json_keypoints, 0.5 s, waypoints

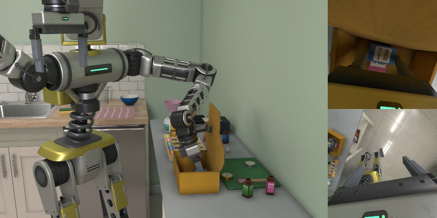R 302 -268 1276, 0 0 -100, 0 -100 0, 110. L 405 198 859, 26 24 -94, 68 -73 1, 73. Base. Camera 994 -730 1366, -61 75 -25, 77 63 0
{"right": {"points": [301.8, -267.7, 1396.0, 301.8, -202.7, 1276.0, 301.8, -332.7, 1276.0]}, "left": {"points": [374.6, 169.3, 971.3, 437.2, 163.7, 859.1, 373.8, 231.3, 858.6]}, "base": [0.0, 0.0, 0.000]}

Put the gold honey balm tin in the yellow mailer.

{"left": {"points": [374.6, 168.5, 980.5, 441.0, 158.6, 868.3, 370.3, 234.5, 867.8]}, "base": [-0.2, 0.0, 0.000]}
